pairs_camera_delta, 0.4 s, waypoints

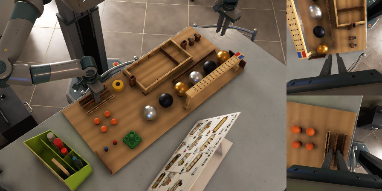R -236 13 1456, 0 53 85, -65 -65 40, 18. L 400 -330 1504, 0 52 85, -65 -65 40, 20. Base. Camera 2181, 0 -53 -85

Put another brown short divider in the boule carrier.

R: position x=+0 y=+0 z=+0 rotation rx=+0.1 ry=-0.1 rz=+0.0 grip=-18 | L: position x=+0 y=+0 z=+0 | base forward=+0 left=+0 turn_left=+0.0
